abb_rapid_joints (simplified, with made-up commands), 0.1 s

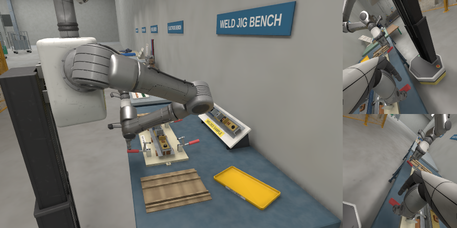R joints 72 10 -122 124 2 -58 86, 246 146 93, 1 0 -100, 22 97 0, 18, tips 15 27 134, 17 74 135, 7 47 80, -11 43 71. L joints 2 91 -40 113 121 -53 -101, 314 474 93, 0 -1 -100, 19 98 -1, 17, tips 15 -27 134, 17 -74 135, 7 -47 80, -11 -43 72. Torso joints 914. Base. Camera 24 -867 649, 40 85 -36, 90 -43 -3
T_ROB_R: MoveAbsJ [71.6,10.3,-122.1,123.9,2.3,-58.5,86.4], v10, fine, tool0;
T_ROB_R: g_MoveTo 17.7;
T_ROB_R: Set_thumb [14.7,26.7,133.9];
T_ROB_R: Set_index [16.5,73.9,135.1];
T_ROB_R: Set_middle [6.9,47.2,80.3];
T_ROB_R: Set_ring [-10.6,43.3,71.0];
T_ROB_L: MoveAbsJ [2.3,90.8,-39.9,112.6,120.8,-52.9,-101.2], v10, fine, tool0;
T_ROB_L: g_MoveTo 17.4;
T_ROB_L: Set_thumb [14.7,-26.9,133.9];
T_ROB_L: Set_index [16.5,-74.0,135.0];
T_ROB_L: Set_middle [6.7,-47.1,80.4];
T_ROB_L: Set_ring [-10.7,-43.4,71.8];
Set_torso [913.9];
Set_base [0.0,0.0,0.0];

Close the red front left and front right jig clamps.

T_ROB_R: MoveAbsJ [71.2,10.4,-122.4,123.3,1.9,-57.5,86.0], v40, fine, tool0;
T_ROB_R: g_MoveTo 17.1;
T_ROB_R: Set_thumb [14.6,27.0,133.9];
T_ROB_R: Set_index [16.4,74.3,135.1];
T_ROB_R: Set_middle [6.9,47.4,79.7];
T_ROB_R: Set_ring [-10.6,43.4,70.5];
T_ROB_L: MoveAbsJ [2.6,90.2,-40.3,112.5,119.8,-53.7,-101.1], v50, fine, tool0;
T_ROB_L: Set_thumb [14.8,-26.6,133.9];
T_ROB_L: Set_index [16.2,-74.4,135.0];
T_ROB_L: Set_middle [7.3,-47.2,80.2];
T_ROB_L: Set_ring [-10.7,-43.5,71.8];
Set_base [0.0,-0.2,0.0];
